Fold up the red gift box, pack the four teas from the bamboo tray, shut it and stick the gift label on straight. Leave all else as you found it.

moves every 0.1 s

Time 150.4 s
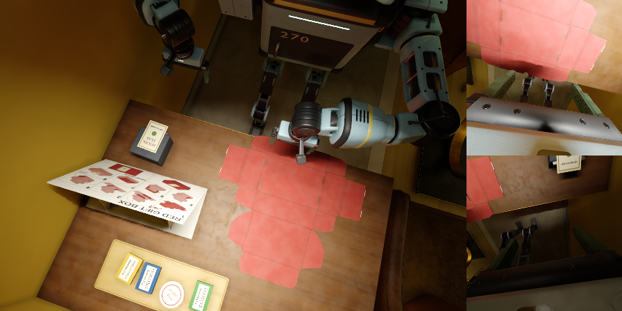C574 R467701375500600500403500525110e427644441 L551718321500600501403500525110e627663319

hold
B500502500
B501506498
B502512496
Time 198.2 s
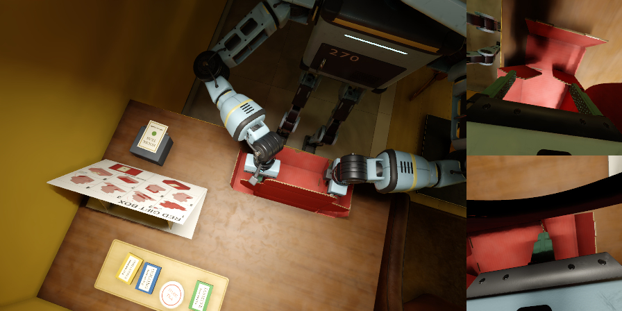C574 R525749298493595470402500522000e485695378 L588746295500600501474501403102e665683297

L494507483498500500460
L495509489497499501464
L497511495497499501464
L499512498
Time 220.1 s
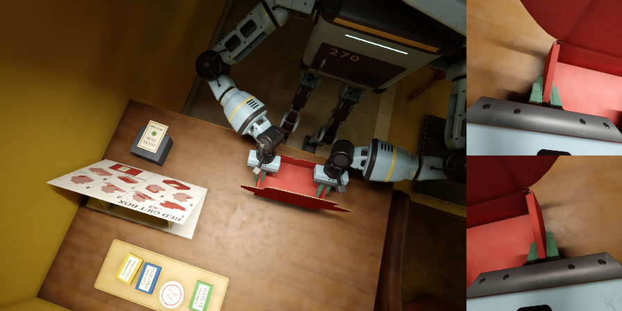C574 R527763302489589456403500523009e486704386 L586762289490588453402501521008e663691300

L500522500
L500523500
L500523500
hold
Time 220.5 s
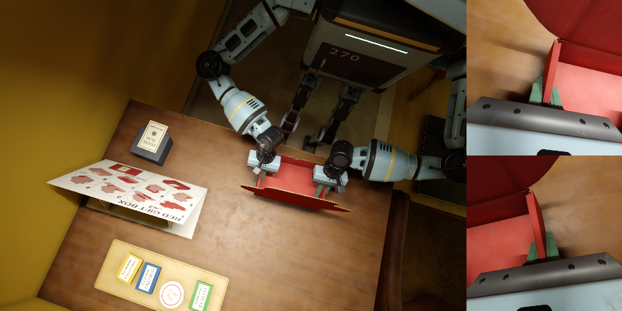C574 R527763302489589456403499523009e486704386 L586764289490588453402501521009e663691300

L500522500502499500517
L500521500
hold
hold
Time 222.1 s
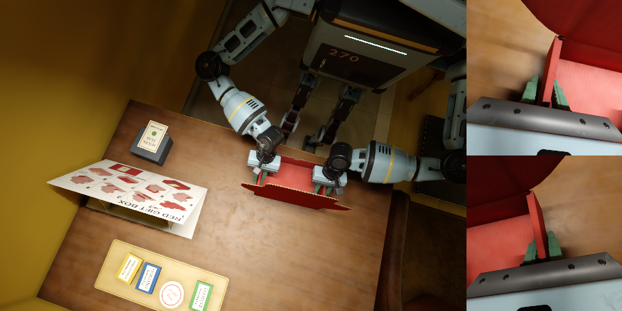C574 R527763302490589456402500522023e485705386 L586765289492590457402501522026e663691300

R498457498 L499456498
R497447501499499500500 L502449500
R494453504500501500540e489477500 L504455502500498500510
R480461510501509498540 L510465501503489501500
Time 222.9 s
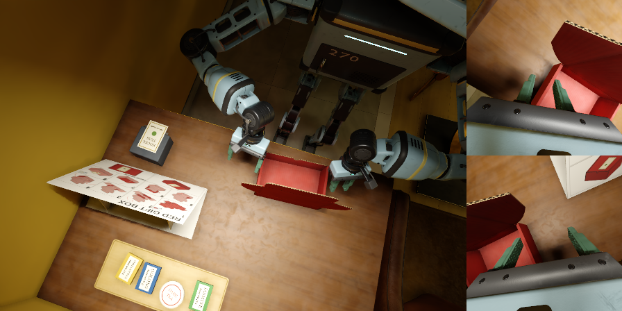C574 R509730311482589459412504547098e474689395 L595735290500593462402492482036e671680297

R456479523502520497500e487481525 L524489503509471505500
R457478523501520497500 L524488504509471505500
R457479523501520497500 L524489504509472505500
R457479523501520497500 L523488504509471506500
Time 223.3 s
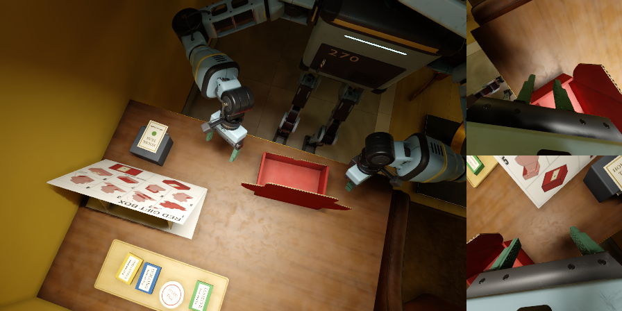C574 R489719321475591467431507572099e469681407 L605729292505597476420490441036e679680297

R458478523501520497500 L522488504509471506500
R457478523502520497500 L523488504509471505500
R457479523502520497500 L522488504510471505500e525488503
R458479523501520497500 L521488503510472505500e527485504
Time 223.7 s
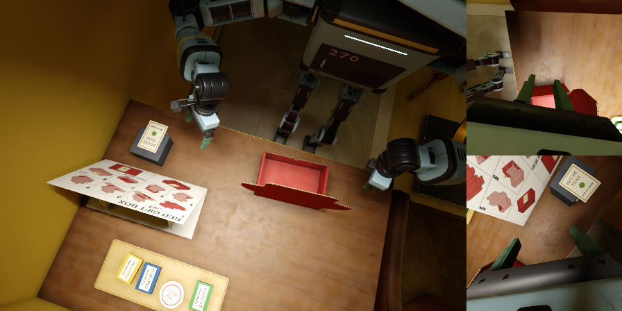C574 R473710329471593475453508588099e467675416 L614724294504599490450493414036e689678299

R458478523501520497500 L520488503508474505500e525492506
R459478524501520497500 L512494503505484503500
R459478523501520497500 L504499501
R458478523501520497500
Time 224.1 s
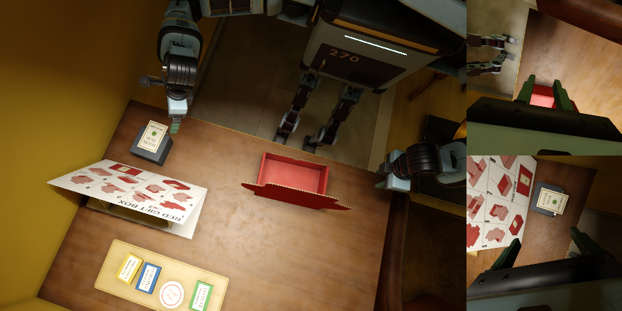C574 R452699341470595487486509599099e466670421 L621720295500600500479500402036e697676301

R460479522501518497500e499489502
R476487513501511499500 L500501500500500500500
R493496504
hold
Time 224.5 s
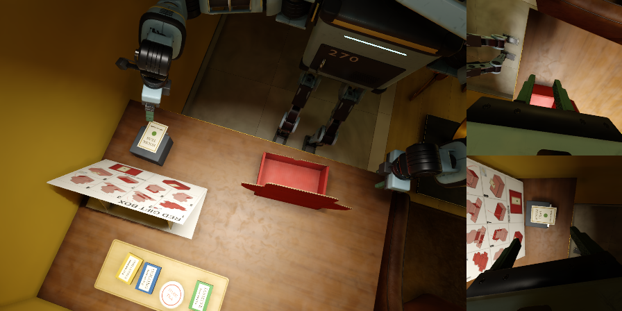C574 R441693347471595493503508600099e466668422 L621720295500600500479500402036e697676301

hold
R500502500500500500500
hold
L500500500
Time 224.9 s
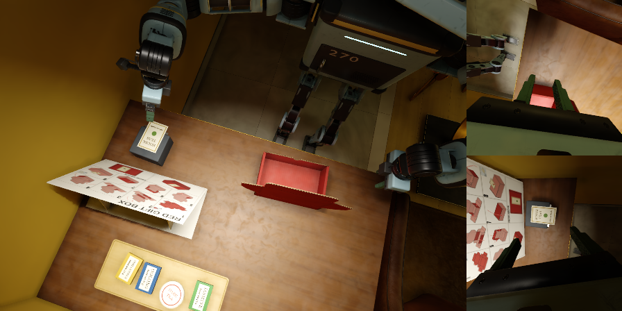C574 R441693347471595493503508600099e466668422 L621720295500600500479500402036e697676301

hold
R500500500 L500499500
hold
hold
hold
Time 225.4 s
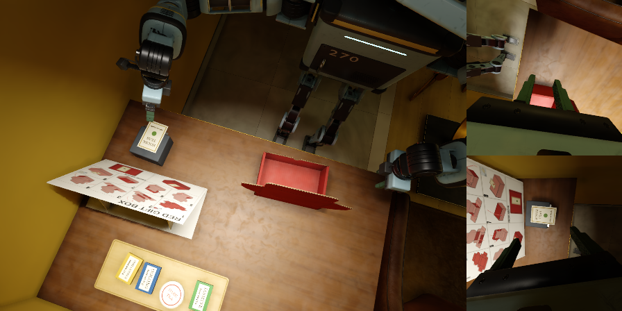C574 R441693347471595493503508600099e466668422 L621720295500600500479500402036e697676301

R500495500e501501498 L500496500e499500502
R500485500499500501500e503502496 L500486500499500500500e498497506
R500478500498500501500e506499495 L499478500498500501500e498489510
R501479501e508498492 L500479500e498485513
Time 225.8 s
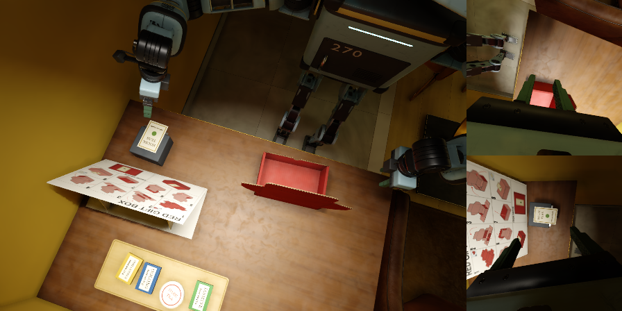C574 R441685347470595491503511599099e467668420 L621712295499600498479498402036e696674303

R500487500e509502489 L500487500e498489512
R500501498502500499500e508511487 L500499501502500499500e497499508
R500508498503500499500e505513489 L500506501e497506503
Re502507494 L500504500501500499500
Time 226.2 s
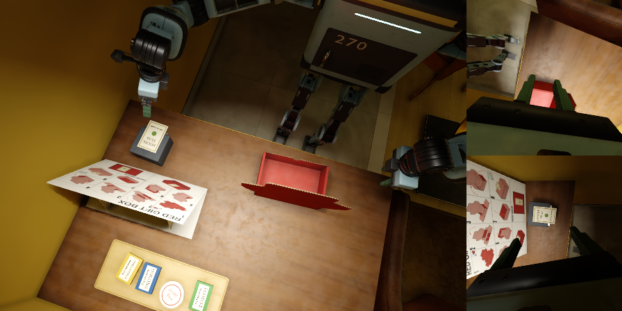C574 R441685346471596493503508600099e470671416 L621712295500600500479500402036e695672307

hold
hold
hold
B500499501
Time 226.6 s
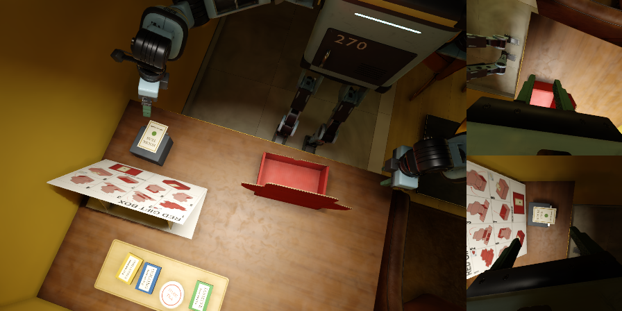C574 R441685347471595493503508600099e470671415 L621711295500600500479500402036e695672307

B500497505
B499494510
B499490514
B499487518
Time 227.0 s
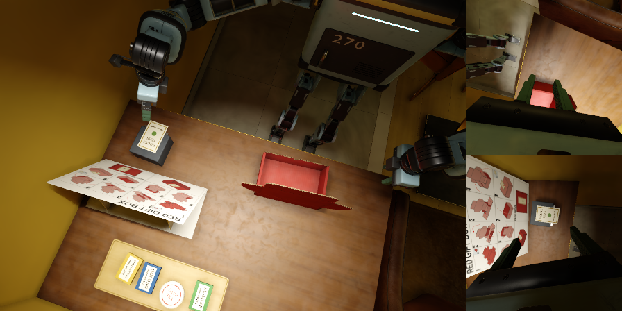C574 R441684342471595492500508600099e468671413 L622711297500600500482500402036e695672310

L499499500 B499484523
R499501500 B499481528
B498478532
B498476535
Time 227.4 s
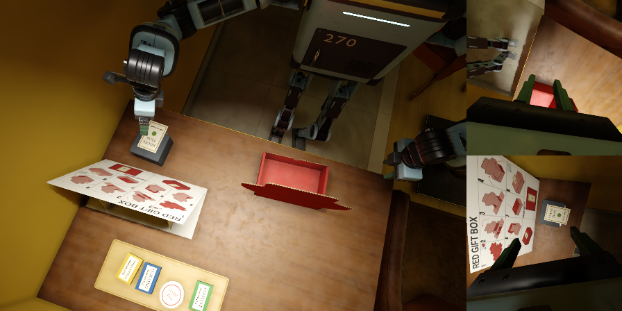C574 R439685330472595490491508599099e460671404 L624711302500600500491500400036e695672321

B498474539
B498472542
B498470545
B499467547
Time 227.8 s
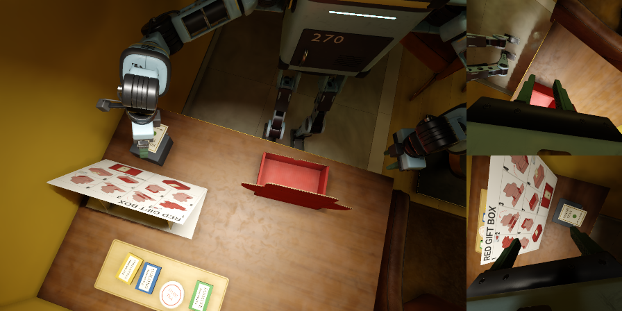C574 R439684313473595486478508597099e451671389 L626711310500600500505500400036e695672337

B498466550
B498465552
B498463554
B498462555
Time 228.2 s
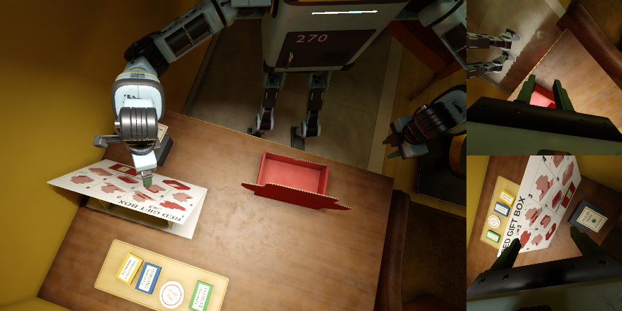C574 R442684292476595482462508592099e441671369 L627711319500600500521500402036e690672357

B498462556
B498462557
B498461557
B498462556
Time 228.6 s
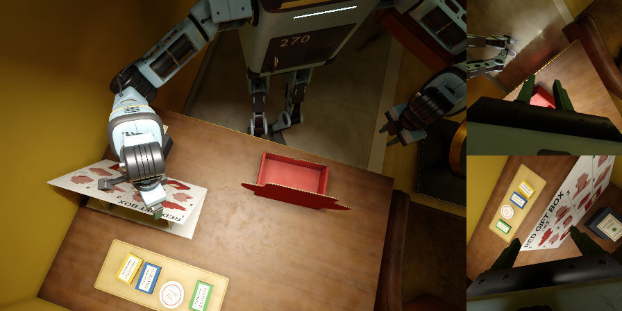C574 R448685273479595478448508585099e435671346 L626711328500600500536500407036e682672378

B499462556
B499462555
B498464553
B498465552
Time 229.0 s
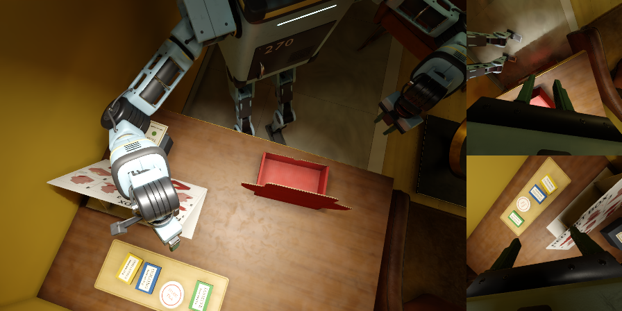C574 R459685250484595475433508574099e432671323 L624711338500600500553500415036e670672396

B498467549
B498468546
B498470544
B498472541
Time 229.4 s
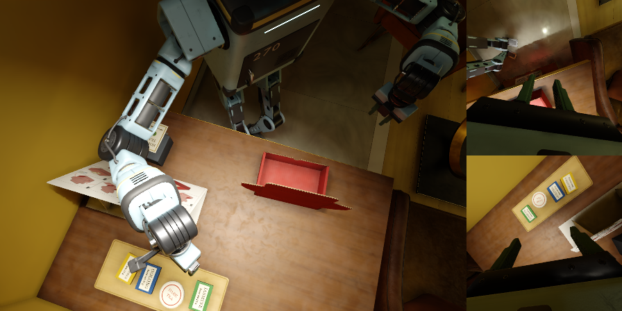C574 R470685235487595473423508564099e433671303 L621711346500600500564500423036e658672410

B498475537
B499478533
B499480529
B499483526
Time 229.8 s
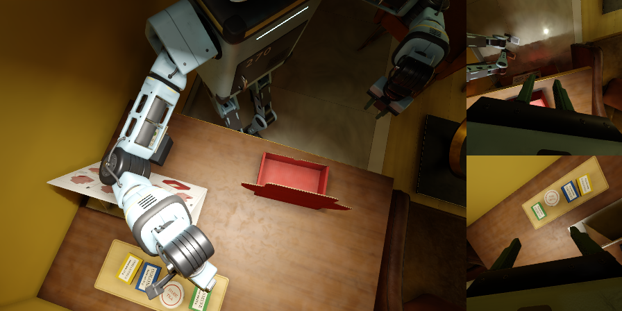C574 R478685227490595472418508557099e436671289 L618711350500600500571500429036e648672419

B499486521
B499489517
B499492512
B499495508
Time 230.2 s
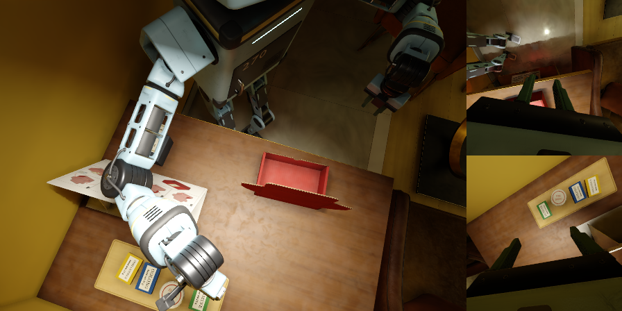C574 R484685222492595471415508552099e438671282 L616711353500600500575500434036e643672423

hold
hold
hold
hold
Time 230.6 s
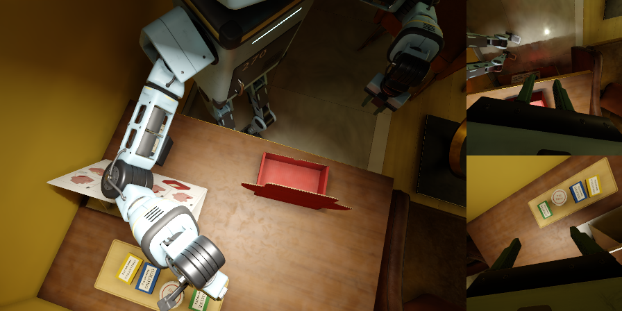C574 R484684222492595471415508551099e438671281 L617711354500600500575500434036e643672424

hold
hold
Re495492500
Re491485501
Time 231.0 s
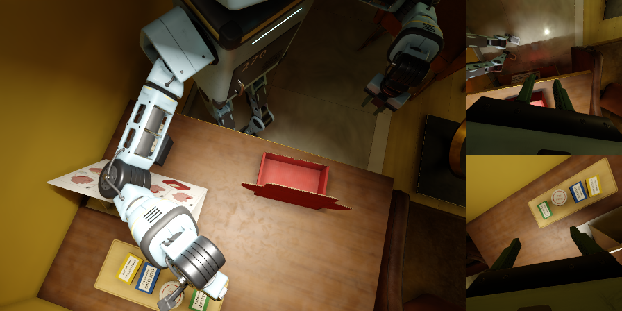C574 R484685222491595471415508552099e437670281 L617711354500600500575500434036e643672424

Re490483501
R500499500e491484501
Re493485501
Re493485502
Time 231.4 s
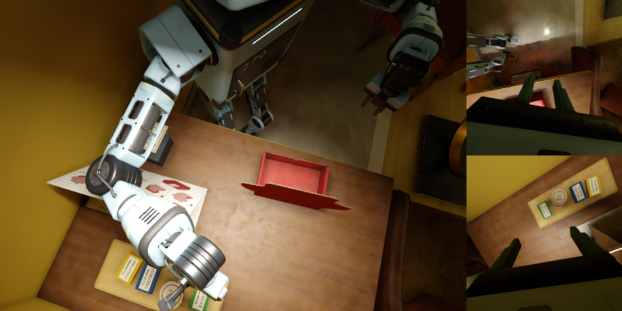C574 R484685222491595471415508552099e434663281 L616711354500600500575500434036e643672424

Re494485502
Re494486502
Re495487502
Re497488501
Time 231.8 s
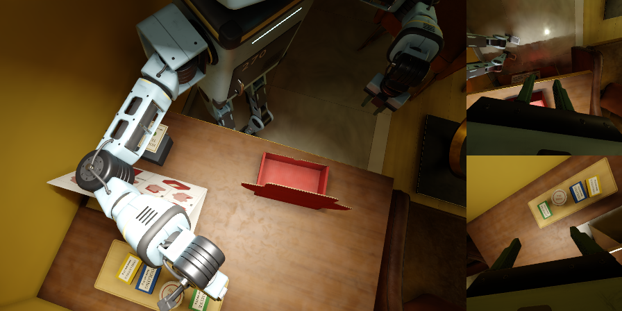C574 R484685222492595471415508552099e431657282 L616711354500600500575500434036e642672424

Re496488502
Re497488501
R500499500e498488501
Re497489502
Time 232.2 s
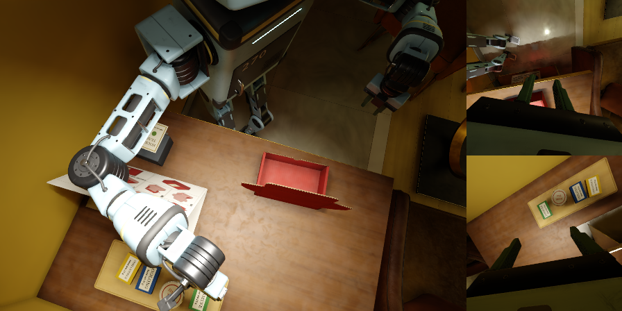C574 R484685222492595471415508552099e430651283 L616711354500600500575500434036e643672424

Re498489502
Re499490501
Re498490502
R499500500e498490502
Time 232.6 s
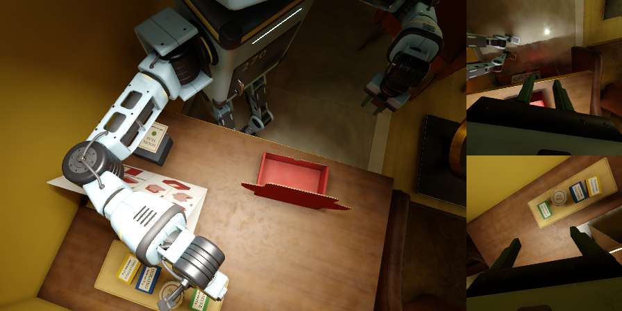C574 R484685222492596471415508552099e429647283 L616711354500600500575500434036e643672424

Re499488502
Re499489502
Re500488502
R500500500500500501500e500489502
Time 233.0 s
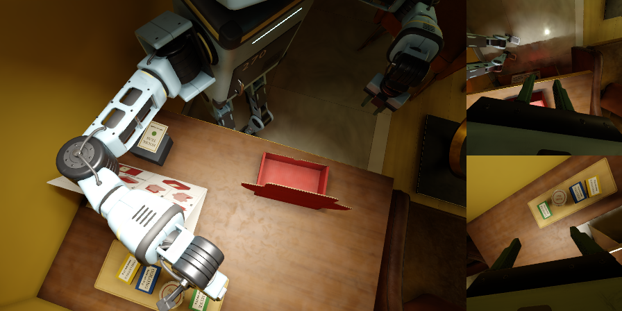C574 R484684222492596471415508552099e429642284 L617711354500600500575500434036e643672424

Re500486503
Re501487502
R500498499e501485503
Re501487503
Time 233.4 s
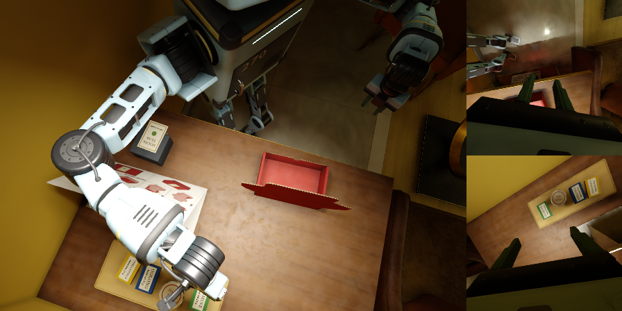C574 R484685222492595472415508552099e429636285 L616711354500600500575500434036e643672424

Re501485504
R499501501500500500500e502485503
Re500491503
hold
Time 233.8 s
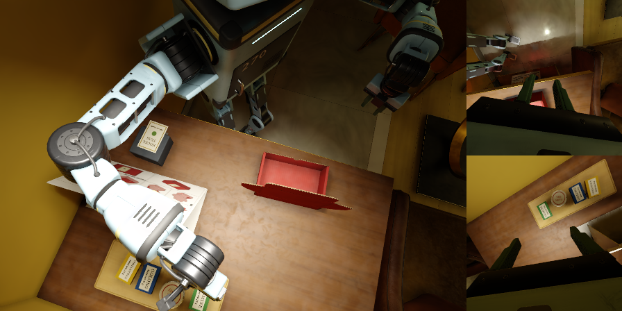C574 R484685222492595471415508551099e430630287 L617711354500600500575500434036e643672424

hold
hold
hold
R489512486501489502500e497513498
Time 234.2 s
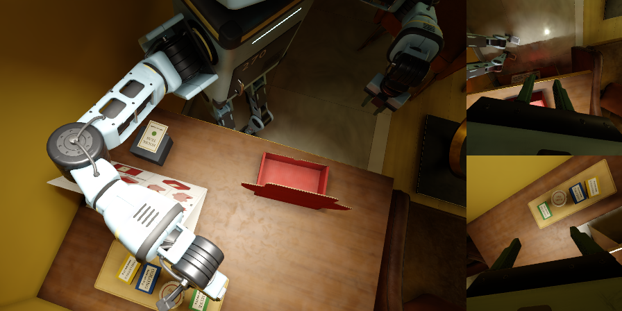C574 R484685221492595471413508549099e430630287 L617711354500600500575500434036e642672424

R478525473502478503500e494526496
R473532470502475504500e494529496
R473532472502475504500e496526497
R474536478502482502500e498523497
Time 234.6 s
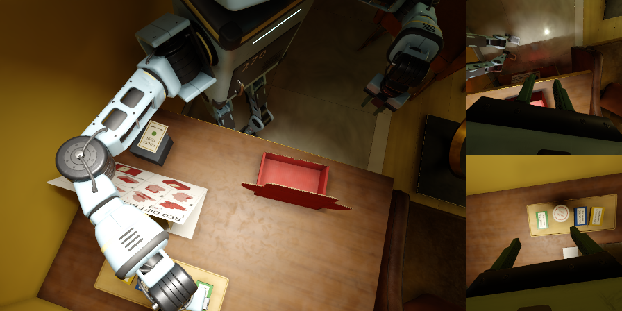C574 R472699208497596473401501515099e428641285 L616711353500600500575500434036e643672424

R476540484502490501500
R477543490501495501500
R478545494501498500500
R479545495502499500500
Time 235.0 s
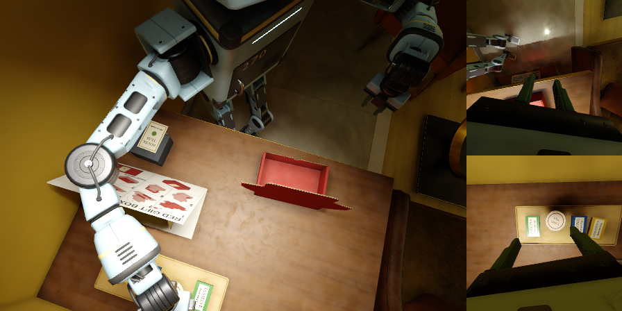C574 R462718204498597475400500509099e428649284 L616711354500600500575500434036e643672424

R479545495502499500500
R481546496501499500500
R482546497501499500500
R488548498e515515493
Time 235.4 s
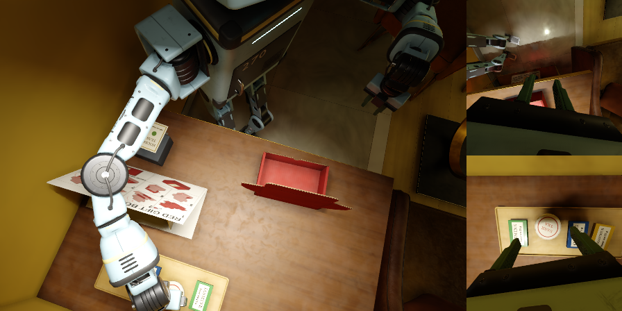C574 R454737202498597477400500507099e431656282 L616711354500600500575500434036e643672424

R493545499
R497527499500500500500
R499509500
hold
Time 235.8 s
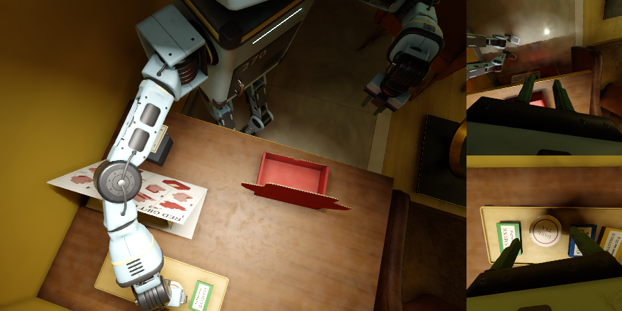C574 R452749201498597477400500507099e436661280 L617711353500600500575500434036e643672424

hold
hold
hold
R500518500
R500535500
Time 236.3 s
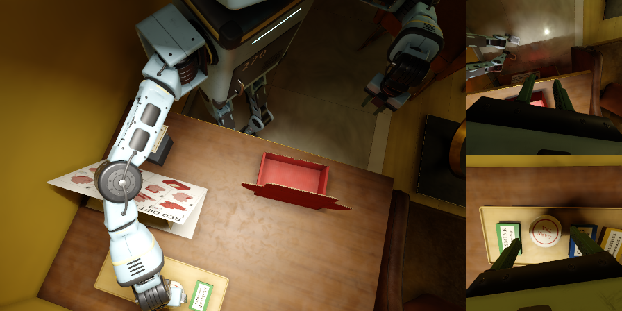C574 R452752202498597477400500507099e437662280 L616711354500600500575500434036e643672424

R500534501
R500522500
R500511500
R500505500
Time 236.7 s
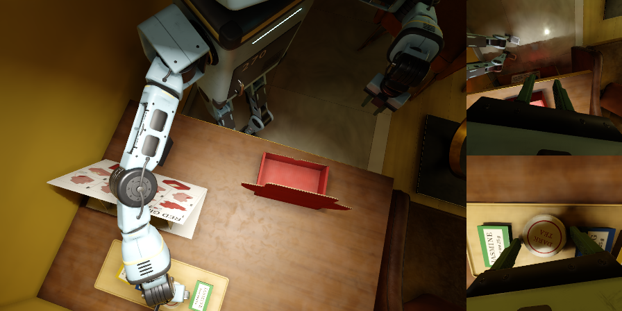C574 R452763202498597477400500507099e442670279 L616711353500600500575500434036e643672424

hold
hold
hold
R500500500500500500481
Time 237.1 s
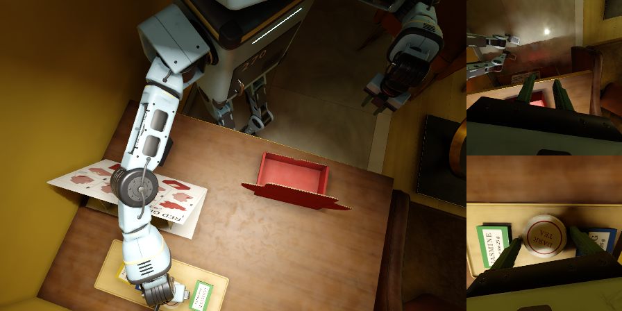C574 R452763201498597477400500507099e443670279 L617711354500600500575500434036e643672424

hold
hold
hold
R500488500
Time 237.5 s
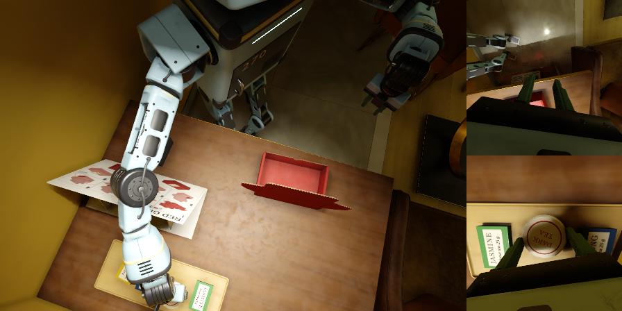C574 R452763202498597477400500507085e443670279 L616711354500600500575500434036e643672424

R500466500500500500493
R500449500500500500504
R502446502
R507448502
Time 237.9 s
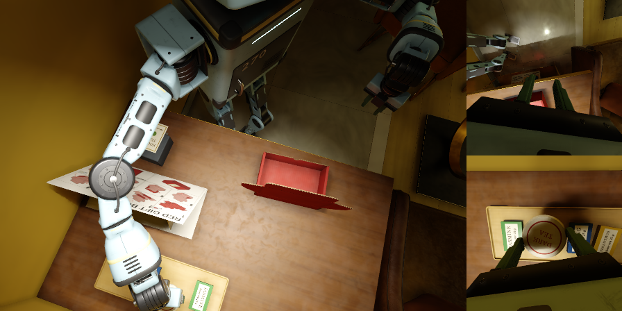C574 R453744202498597477400500507085e433659281 L616711354500600500575500434036e643672424

R513450502499501500500
R518450502
R521451504498501500500
R522453505498501500500
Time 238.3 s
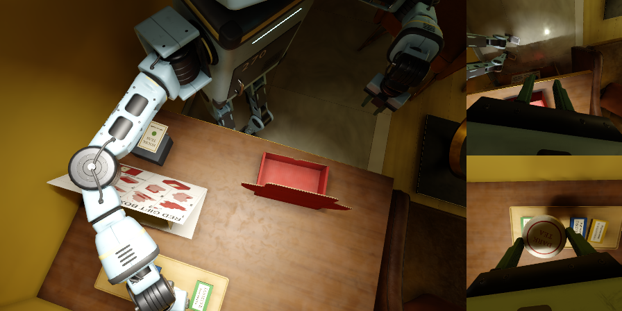C574 R461720204498597475400500508085e427652284 L616711354500600500575500434036e643672424

R523452504498501500500e499484502
R523454507499501500500
R526457512499501500500
R528463520499502500500
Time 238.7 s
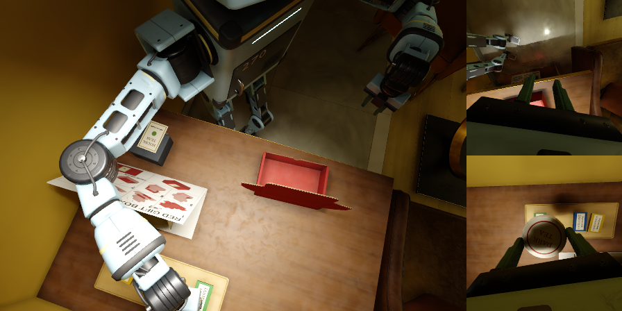C574 R470702207498596473400500510085e427646285 L616711354500600500575500434036e642672424

R529469528499502499500
R528475534
R527482540500502499500
R524489544501502500500
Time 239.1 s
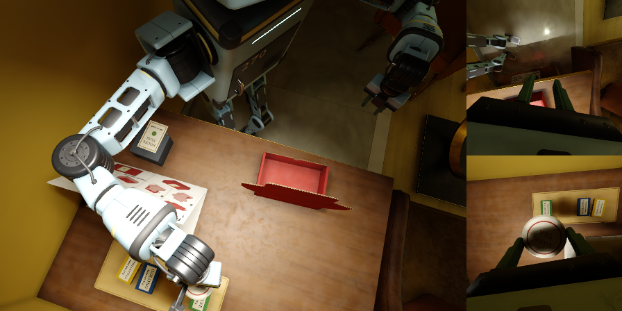C574 R484690225498596471401502513085e424644286 L616711354500600500575500434036e642672424

R520494548502501500500
R517498549e493498505
R516500550502500500500
R516501552503500500500
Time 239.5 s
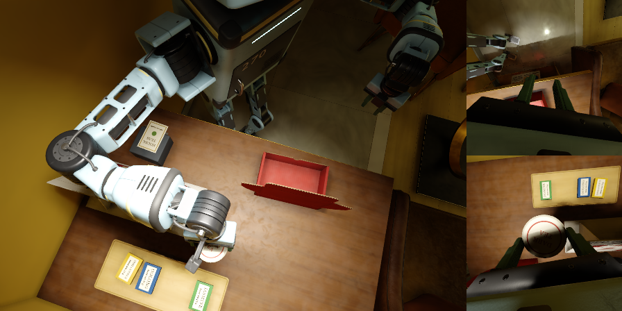C574 R491689247497596473401501513085e421644288 L616711354500600500575500434036e642672424

R516502551503501500500
R516501550
R516501551502500500500
R517501552503500500500e509489495
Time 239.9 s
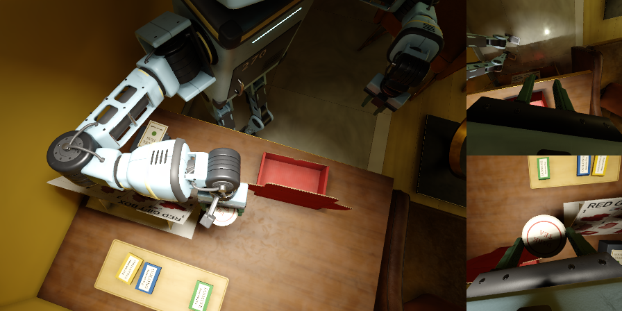C574 R498689269497597475401501514085e423643288 L616711354500600500575500434036e642672424

R517501552503501500500
R519502550
R523505548502501500500
R528508545
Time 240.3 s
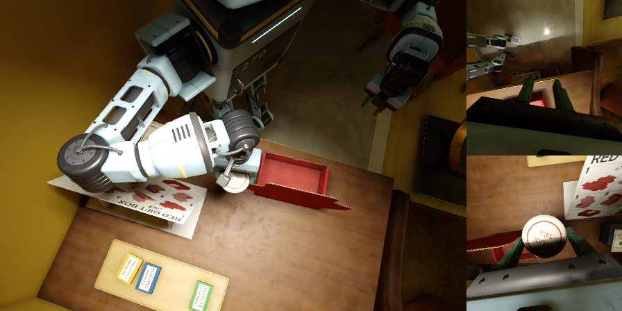C574 R505689288496597476401500516085e432637283 L616711354500600500575500434036e642672424

R532511542e550479485
R536512539502501500500e557480486
R537513538e563484490
R538518534501501499500e565491494
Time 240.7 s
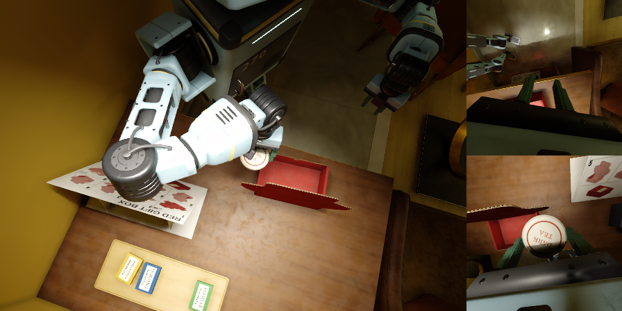C574 R519694306495597477401499517085e458628278 L616711354500600500575500434036e643672424

R537524527501501499500
R535533516
R532541503501501500500
R528545494
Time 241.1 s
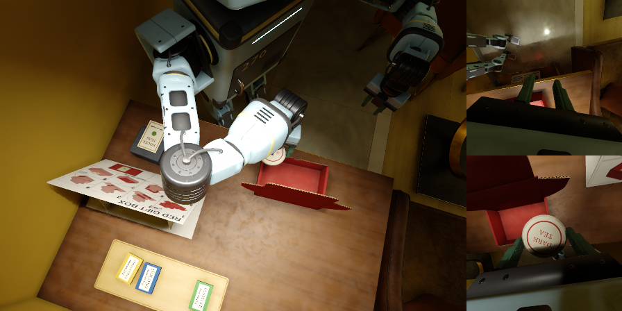C574 R536710313495597477402499519085e481633278 L617711354500600500575500434036e643672424

R526546490501501499500e525526499
R525547489e524526501
R525546489500501499500e523528502
R520547492e520530502
